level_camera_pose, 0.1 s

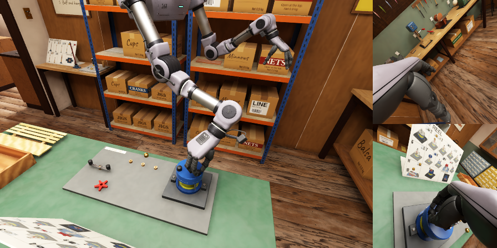R 62 479 447, -4 100 -2, -86 -4 -51, 14, tips 14 32 124, 22 62 126, 5 61 125, -12 43 56, -28 40 51. L 495 258 1014, 0 100 0, -83 0 55, 96, tips 15 12 123, 26 -105 124, 5 -106 125, -16 -106 122, -40 -102 103. Base. Camera 612, 2 55 84, 100 -4 0
R515620362496600498414496449014t500500500i500500500m500500500r500500500l500500500 L624565504500600500417500555096t500500500i500500500m500500500r500500500l500500500 B500500500

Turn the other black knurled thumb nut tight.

R515619362498600496447496416019t500497500i500503500m500503500l500499500
